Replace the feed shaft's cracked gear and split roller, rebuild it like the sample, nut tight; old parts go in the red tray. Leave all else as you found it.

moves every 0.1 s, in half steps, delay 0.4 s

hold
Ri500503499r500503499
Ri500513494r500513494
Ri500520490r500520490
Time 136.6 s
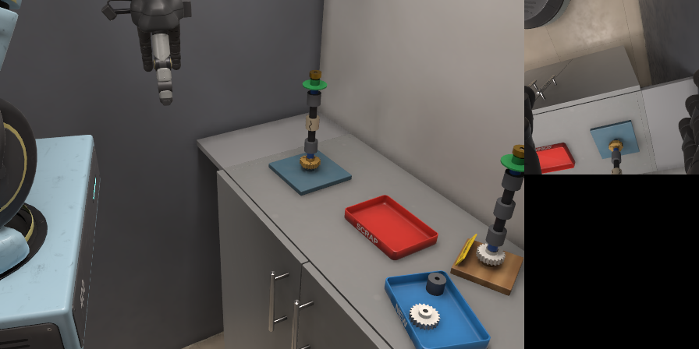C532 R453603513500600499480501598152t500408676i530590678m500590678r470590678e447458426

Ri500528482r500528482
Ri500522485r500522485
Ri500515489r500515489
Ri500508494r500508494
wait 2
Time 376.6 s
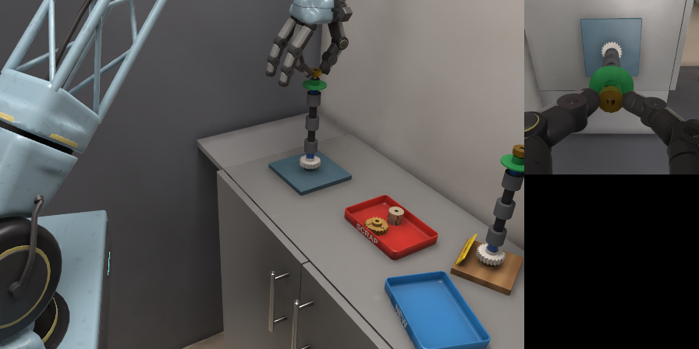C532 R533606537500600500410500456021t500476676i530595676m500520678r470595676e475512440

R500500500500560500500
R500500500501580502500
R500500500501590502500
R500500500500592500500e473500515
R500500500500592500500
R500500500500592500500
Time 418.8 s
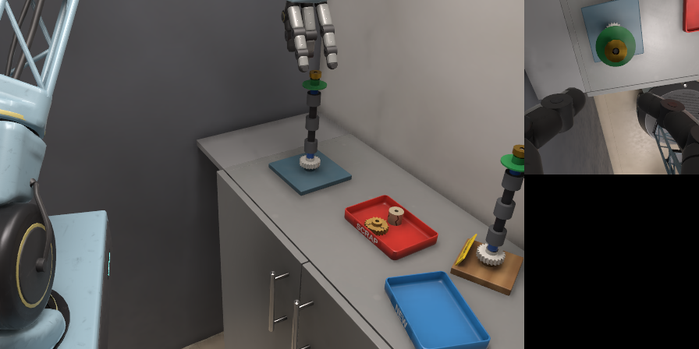C532 R520595535500600500527500404057t500459676i530620661m500539678r470619662e436518459

R436490486
R468496493i500503497r500502498
R487500498i500503497
Ri500503497
Ri500503497
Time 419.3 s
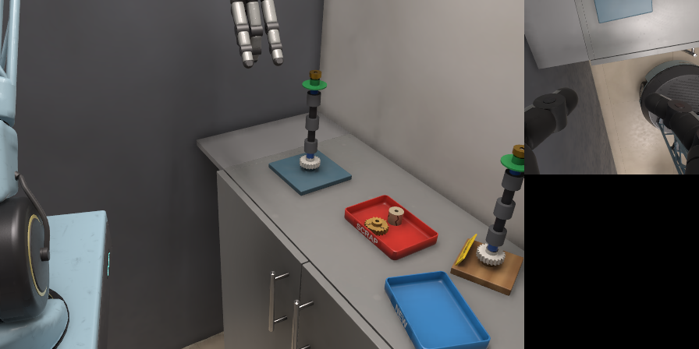C532 R494592529500600501527501404069t500453676i530620661m500545678r470623659e415506448

Ri500503497
Ri500503497
hold
Ri500505496
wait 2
Ri500505496
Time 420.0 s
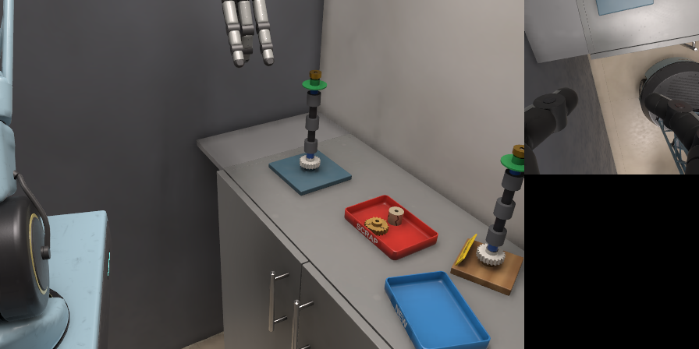C532 R491591529500600500527500404069t500453676i530616664m500545678r470623659e412505446

Ri500505496
hold
hold
Ri500502498
hold
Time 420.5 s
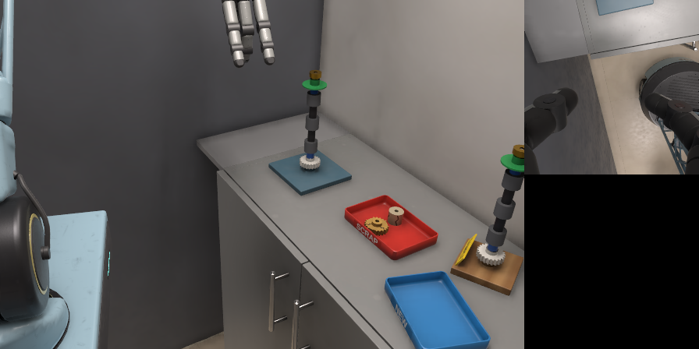C532 R491591529500600500527500404069t500453676i530622660m500545678r470623659e412505446

hold
hold
hold
hold
hold
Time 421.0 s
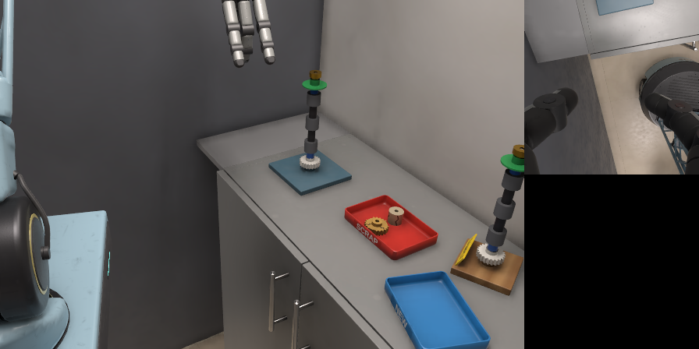C532 R491591529500600500527500404069t500453676i530623659m500545678r470623659e412505446

done
